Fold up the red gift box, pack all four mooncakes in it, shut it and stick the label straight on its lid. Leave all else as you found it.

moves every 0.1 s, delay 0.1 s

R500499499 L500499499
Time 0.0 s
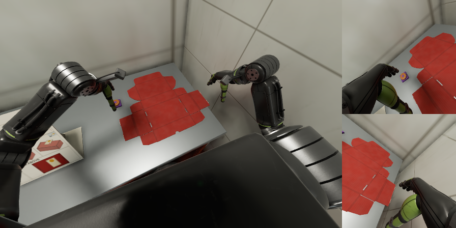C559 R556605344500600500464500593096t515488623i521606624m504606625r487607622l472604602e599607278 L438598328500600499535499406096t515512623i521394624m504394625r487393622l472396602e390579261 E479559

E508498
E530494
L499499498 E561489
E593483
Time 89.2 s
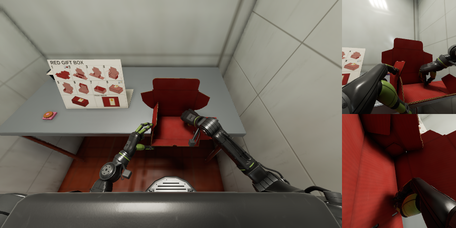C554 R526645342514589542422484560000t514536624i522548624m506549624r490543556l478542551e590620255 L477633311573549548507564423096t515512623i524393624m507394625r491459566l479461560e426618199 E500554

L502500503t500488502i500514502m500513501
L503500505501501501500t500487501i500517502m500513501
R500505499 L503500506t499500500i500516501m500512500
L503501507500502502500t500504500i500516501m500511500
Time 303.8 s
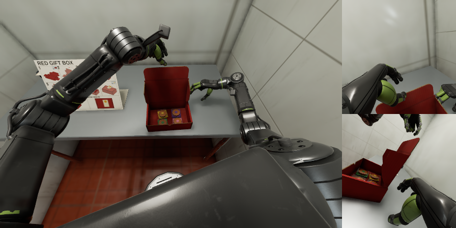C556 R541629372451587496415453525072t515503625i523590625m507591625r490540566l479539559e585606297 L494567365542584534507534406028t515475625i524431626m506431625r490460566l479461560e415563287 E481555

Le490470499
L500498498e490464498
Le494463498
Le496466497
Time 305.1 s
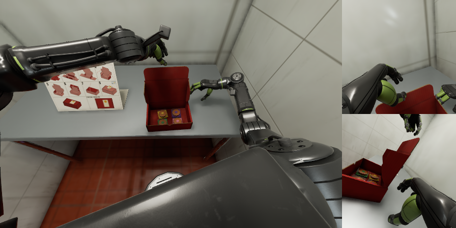C556 R541629372451587496415453525072t515503625i523590625m507591625r490540566l479539559e585606297 L494567365542584534507534406029t515475625i524431626m506431625r490460566l479461560e411533284 E481555

R462513507498489498500 L499523498489500500500e507501504
R455514507498489498500 L499525499490500499500
R459513503498491498500 L498521499492500499500
R463510496499492498500 L499515498495500500500
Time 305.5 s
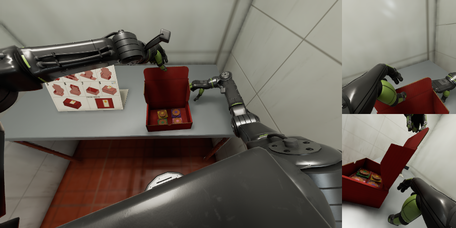C556 R526635374454588486411456514072t515503625i523590625m507591625r490540566l479539559e573602308 L494576364542588523508521403029t515475625i524431626m506431625r490460566l479461560e412535286 E481555

R466507490500494498500 L500509497497500500500
R469505487500495499500 L501504497
R471505486500495499500 L500500498
R476504487500496500500
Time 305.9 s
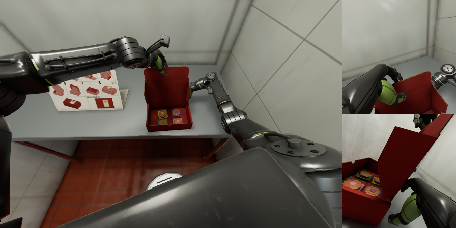C556 R512639371457589481410458505072t515503625i523590625m507591625r490540566l479539559e566604309 L495580364542589519507517402029t515475625i524431626m506431625r490460566l479461560e413537286 E481555

R482502488500497500500
R489501491
R494500493501499500500
hold
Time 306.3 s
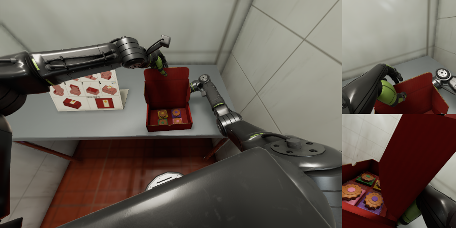C556 R506640367458589480409458502072t515503625i523590625m507591625r490540566l479539559e564606307 L495580364542589519508517402029t515475625i524431626m506431625r490460566l479461560e413537286 E481555

hold
Rt500500499
hold
Lt500494500i500506500m500505500
Rt500499500
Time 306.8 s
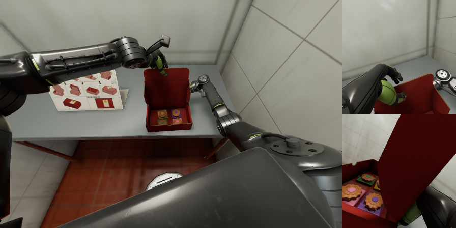C556 R505640366459589480409458501072t515503624i523590625m507591625r490540566l479539559e564606307 L495580364542589519508517402026t515474625i524432626m506432625r490460566l479461560e413536286 E481555

Lt500494500i500506500m500505500
Lt500495500i500506500m500505500
Lt500495500i500506500m500505500
Lt500495500i500506500m500505500
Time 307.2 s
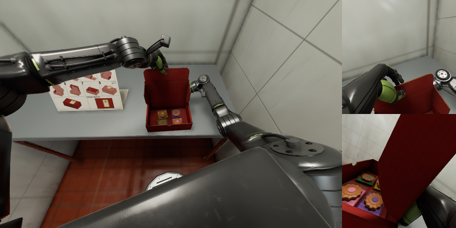C556 R505640366459589480409458501073t515502624i523590625m507591625r490540566l479539559e564606307 L495580364542589519508517402011t515466625i524441626m506440625r490460566l479461560e413536286 E481555

Lt500494500i500506500m500505500
Lt499494500i500506500m500505500
Lt499494500i500506500m500506500
Lt500497499i499503499m500503500
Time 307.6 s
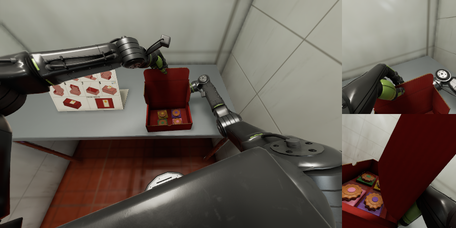C556 R505640366459589480409458501073t515502624i523590625m507591625r490540566l479539559e564606307 L495580364542589519508517402001t515462625i525446627m506446626r490460566l479461560e413536286 E481555

Lt501491497i498505498m500502499
Rt500501501 Lt501485495i498508497m500504497r500500497l501499498
Lt502481493i498510496m499505496
Lt502483493r500500497l501500497
